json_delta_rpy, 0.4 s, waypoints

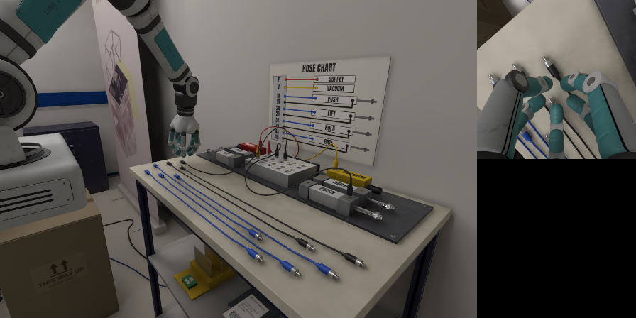R 545 318 59, -1 20 -98, 5 -98 -20, 28, tips 0 -22 147, 21 -7 147, 13 18 146, -13 18 146, -21 -7 147. Base. Camera 130 -552 324, 59 75 -30, 79 -62 -1

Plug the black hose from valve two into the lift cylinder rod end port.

{"arm": {"position": {"x": 1.7, "y": 16.2, "z": -17.0}, "rotation": {"roll": 0.0, "pitch": 0.0, "yaw": -0.5}, "thumb": {"thumb_x": 0.0, "thumb_y": -0.7, "thumb_z": -0.1}, "index": {"index_x": 0.6, "index_y": 0.2, "index_z": 0.0}, "middle": {"middle_x": 0.5, "middle_y": 0.4, "middle_z": 0.4}, "ring": {"ring_x": -0.8, "ring_y": 0.8, "ring_z": 0.5}, "little": {"little_x": -1.0, "little_y": -0.1, "little_z": 0.3}}, "base": {"forward": 0.1, "left": 0.0, "turn_left": 0.0}}
